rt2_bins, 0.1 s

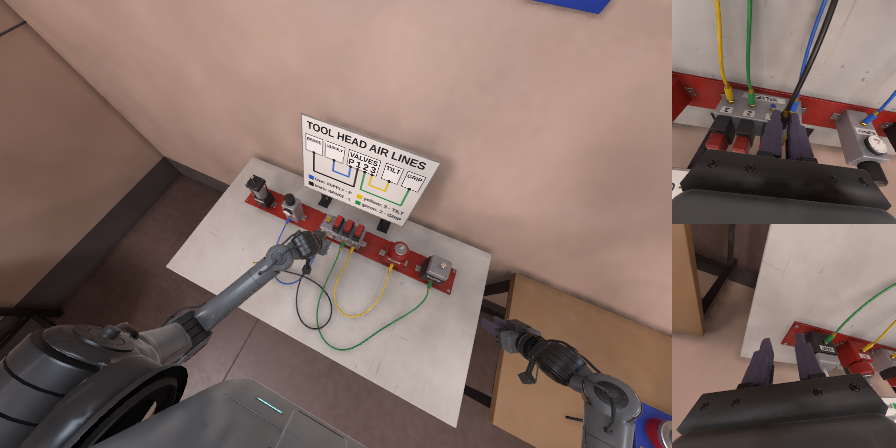R 425 -428 164, 34 22 -91, -53 85 0, 32. L 448 194 137, 41 0 -91, 1 100 0, 12. Base. Camera 214 25 949, 37 17 -91, 42 -91 0

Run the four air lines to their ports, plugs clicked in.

0 128 128 128 128 128 128 169 128 128 128 128 128 128 254 128 128 128
